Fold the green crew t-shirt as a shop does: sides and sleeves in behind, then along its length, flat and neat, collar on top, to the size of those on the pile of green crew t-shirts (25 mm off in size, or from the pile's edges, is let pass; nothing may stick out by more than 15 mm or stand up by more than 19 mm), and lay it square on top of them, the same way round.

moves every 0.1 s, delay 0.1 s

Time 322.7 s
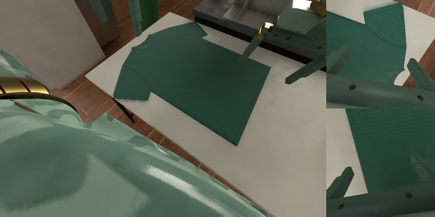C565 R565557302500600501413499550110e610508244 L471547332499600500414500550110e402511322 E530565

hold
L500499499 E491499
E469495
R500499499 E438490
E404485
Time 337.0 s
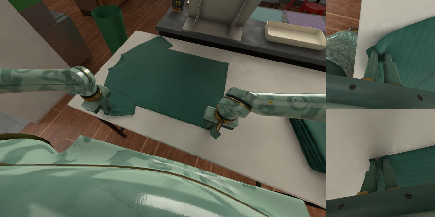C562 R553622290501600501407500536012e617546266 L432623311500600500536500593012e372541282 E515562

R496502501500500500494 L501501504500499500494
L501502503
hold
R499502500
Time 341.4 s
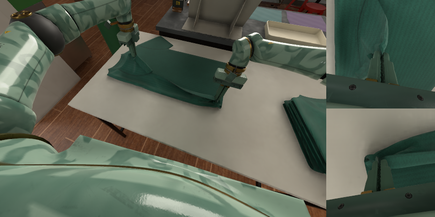C562 R564611322488594469407500536004e605539278 L461602385500600500536500593004e426542323 E515562

R502507504498500500500 L503515510
R502507503498500500500 L503515508
R501506502 L503514507
R501505502499500501500 L502512506500500500500
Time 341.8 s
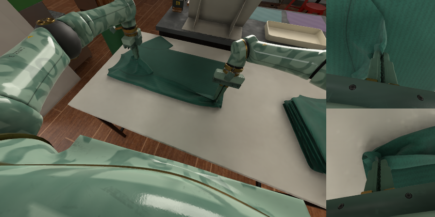C562 R565615324487593466407500536004e602541280 L463609390500600500536500593004e434546324 E515562

R501505501 L501510505
hold
L500502500
R499499500
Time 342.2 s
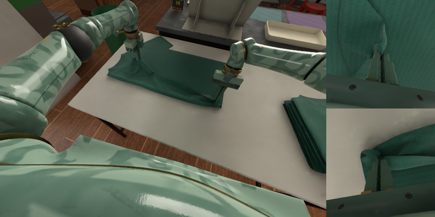C562 R565617324486593465407500536004e601543280 L463613391500600500536500593004e438547324 E515562

hold
hold
hold
L500498499
hold
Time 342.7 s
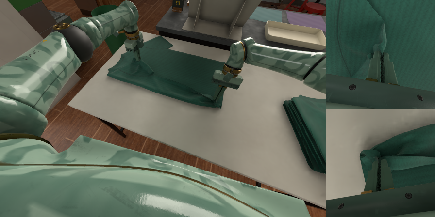C562 R565616325486593465407500536004e601543280 L463613391500600500536500593004e438547324 E515562

hold
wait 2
R500501499499500500500 L500502499
R500502498 L500506500
R500503498 L500509501
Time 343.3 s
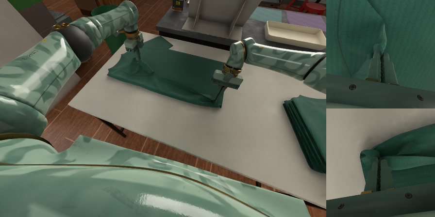C562 R565617325486592464407500536004e601543281 L463613391500600500536500593004e439548324 E515562

R501504498 L501510501500499500500
R501504498499500500500 L501510500
R501504498 L500510500
R500503498 L501509501
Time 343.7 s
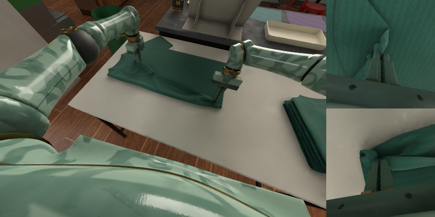C562 R565619324486592464407500536004e600544281 L463618392500600500536500593004e442550324 E515562

R500503498 L501508501
L500504500
hold
hold
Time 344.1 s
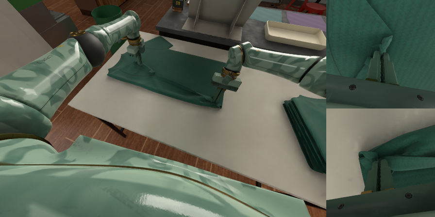C562 R565620324486592463407500536004e600544281 L464620392500600500536500593004e445551323 E515562

hold
hold
R502499499500500500510 L500499500501500499510
R503499499500500500513 L500499501501500499512
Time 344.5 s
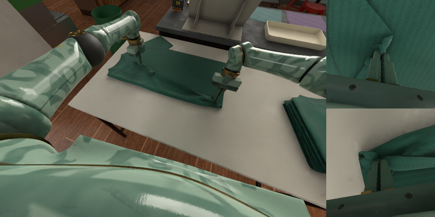C562 R566620324486592464407500536014e601544280 L464620392500600500536500593010e444551323 E515562

R503499499 L501500502502500499500
R503500499501500500508 L502499503502500499508
R504500498 L501499503
R504499499501500499506 L502498504502500499505
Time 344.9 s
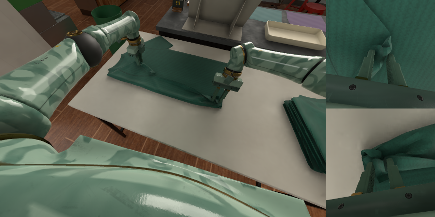C562 R567620323486592464407500536025e602544280 L464620393502600502535497593024e445551323 E515562

R504498500502500499500 L503498506505500499500
R504498501503500499506 L503497509507500498505
R504497502503500499500 L504496511507500497500
R504497504503500498500 L506495513508500497503
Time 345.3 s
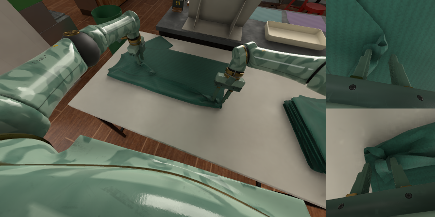C562 R569619324487594468407500536037e604543279 L466619397504599510535489593034e441551323 E515562

R504496506505500498500 L506495515508500497500
R504494508506500498503 L505495515507500497500
R504492509507500497500 L506495515507500497500
R503492509507500497500 L506494513507500497503
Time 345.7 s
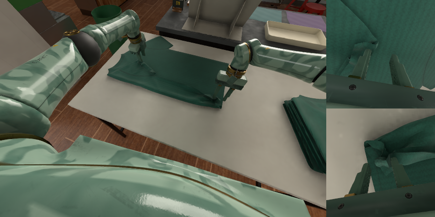C562 R571616328491597477407500536040e605541278 L468617404509597522534476591040e443551323 E515562

R502491506507500498500 L502493508505500498500
R501489504506500498500 L500491504503500499500e490493501
R501487503505500498500 L498488502
R500485502505500498500 L496485501
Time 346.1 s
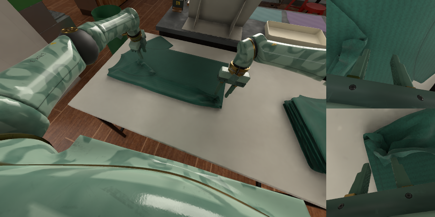C562 R571612330494599484407500536040e608538276 L468614406510596526534472590040e440548324 E515562

R499483501505500498500 L495482501
R499483501504500498500 L494481500
R499489500502500499500 L496487500
hold
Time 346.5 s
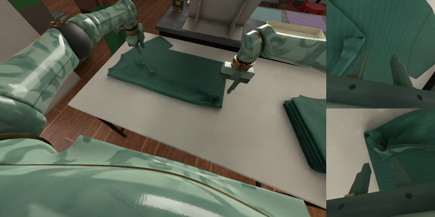C562 R571606330496599490407500536040e609534275 L466607407510596526534472590040e437545324 E515562

hold
L501499499
hold
hold
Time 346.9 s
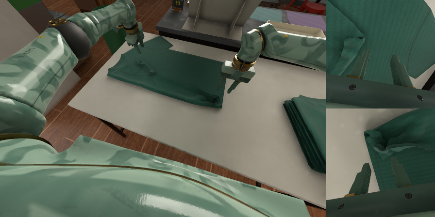C562 R571606330496599489407500536040e609534275 L467607406510596526534472590040e437545324 E515562

hold
hold
R500499499500503500500 L497500497
R499500498501506499500 L494500494499500501500
R498500497501509499500 L491500492
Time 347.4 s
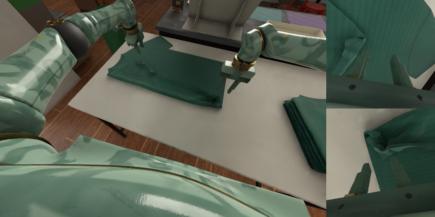C562 R571606330496599490408500540040e610534274 L465608405510596525534473590040e435545324 E515562

R498500496500510499500 L491500491498500500500
R498500496500511499500 L490500489498500500500
R497500496501512499500 L490500488498500501500
R497500496501513499500 L488501488498500501500
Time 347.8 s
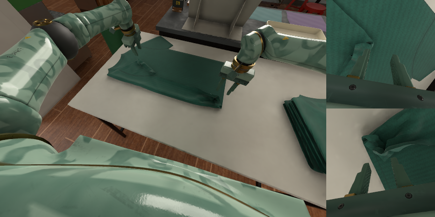C562 R570607328496600492417501556040e611535273 L461608401509597523535476591040e427545323 E515562

R497501496501514499500 L487500487497500501500
R497501496500515499500 L486501486497500501500
R497501495500516499500 L485501485497501501500
R497501494501517499500 L485501484497500501500
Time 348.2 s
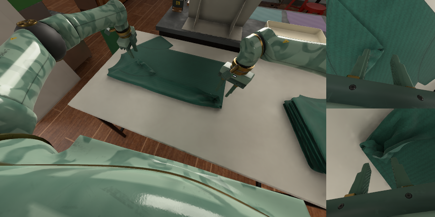C562 R569607327496600492430502571040e612536272 L455608396508598519535479591040e419545321 E515562

R497501495501517498500 L485500484497500501500
R496501495501518498500 L484500484497500501500
R496501495501518499500 L483501484497500501500
R496501494501518499500 L483502483496500501500
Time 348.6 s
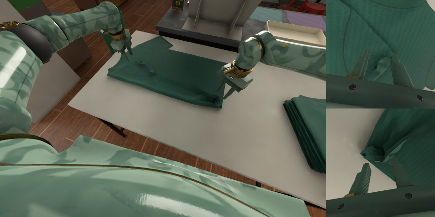C562 R567608325496600495451502587040e613538271 L449609389506599515535484592040e410544318 E515562

R497501494501518499500 L484501483496500501497e484495493
R497501494501518498500 L483501483497500502500
R496501495500518498500 L483501484497500502500
R496500495500518499500 L484501484497500501500
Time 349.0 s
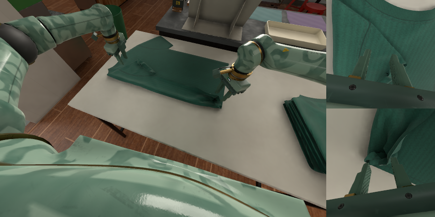C562 R566608323497600497476502597040e614539270 L442610382504599511535489593037e403543315 E515562

R496501495501518499500 L485501484497500501500
R497501494501517498500 L485500485497500501500
R497501495501516498500 L485500485497500501500
R497501495501515499500 L486501486497500501500
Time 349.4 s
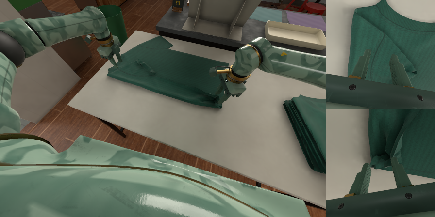C562 R564609321498600499501501600040e615540269 L435610376502600507535493593037e397542311 E515562

R497501495500515499500 L487501486497501501500
R498500496500514499500 L488501488497500501500
R497500497501512499500 L488501489497500501500
R498500496501511499500 L489501489
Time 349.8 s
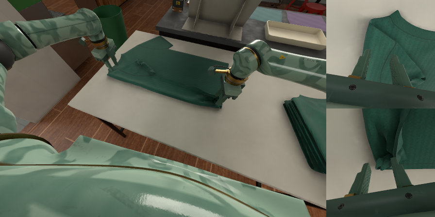C562 R563609319499600500521501598040e615542269 L430611371501600503536497593037e393542308 E515562

R498501496500510499500 L491500490498500501500
R498501497500509499500 L492500491
R498500498500508500500 L494500493
L496500496499500500500
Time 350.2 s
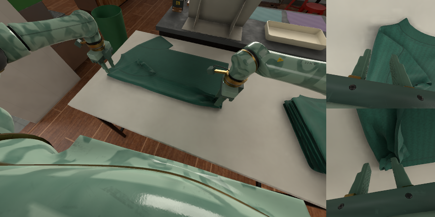C562 R562610318500600500535500594040e615543269 L427611367500600501536499593037e390542305 E515562

hold
hold
R503499501500502501500
R506498503500505503500
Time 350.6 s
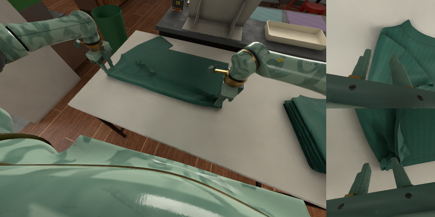C562 R563609318499600500537501593040e615543268 L426611367500600500536500593037e390542305 E515562

R508498505499507505500
R509498506499508505500
R510499507499509506500
R511498507499510507497
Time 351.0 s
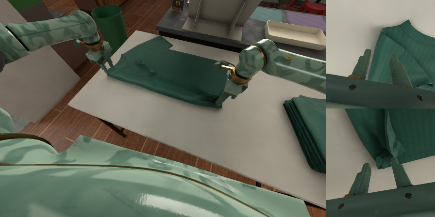C562 R567609321492600499547505588040e618544266 L426611367500600500536500593037e390542305 E515562

R511498508499511507500
R511498508498512507500
R511499507498512508500
R511499508499513509500
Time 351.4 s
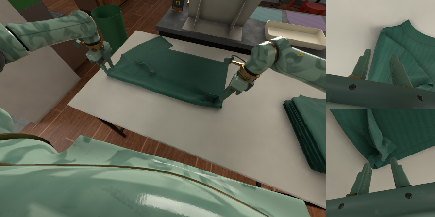C562 R571608324480598498560514579037e620546263 L426611367500600500536500593037e390542305 E515562

R510499508499514509500
R509499507498514509496
R507499507498514510500
R506500507498514510500
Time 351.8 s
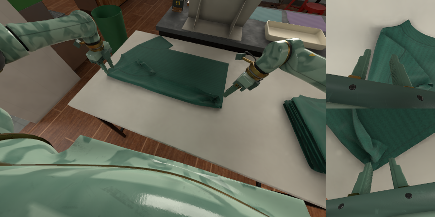C562 R575608328466594501572525564033e621549260 L426611367500600500536500593037e390542305 E515562

R504500505497514510500
R502500505495513509497
R501501504492512510500
R500503504491510511500
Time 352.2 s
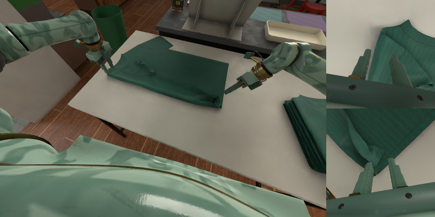C562 R577608330453588501578541547030e621553259 L426611367500600500536500593037e390542306 E515562

R501505504491510510500
R501506503490510510497
R500507503490509509500
R500507503491508509500
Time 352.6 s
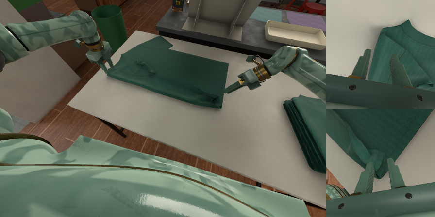C562 R577611332441580496576558529027e618556262 L426611367500600500536500593037e390542305 E515562

R500507502492508508500
R500508501493507507500
R499507501494506507500
R499506501494506506497
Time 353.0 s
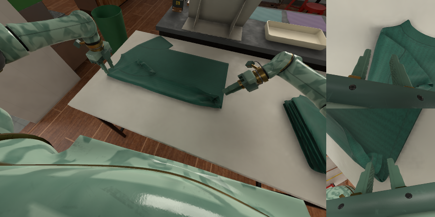C562 R577614333431572495571569514027e614559264 L426611367500600500536500593037e390542305 E515562

R499506500495506505500
R500505500496505504500
hold
R499500500499501501500
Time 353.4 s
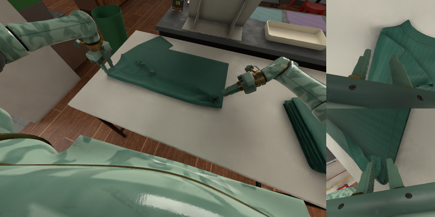C562 R577617333427568495568574505024e613562265 L426611367500600500536500593037e390542305 E515562

hold
hold
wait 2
R496500498500499500494
R491500497500499501487
